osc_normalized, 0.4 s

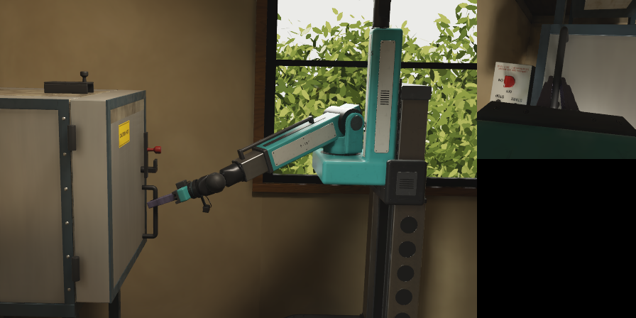R 786 208 898, 90 -22 -37, 24 97 0, 18. Camera 440 2307 1425, 1 -99 -16, -100 -1 2

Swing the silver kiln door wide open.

[-0.158, 0.045, -0.001, -0.001, 0.001, -0.030, 0.81]
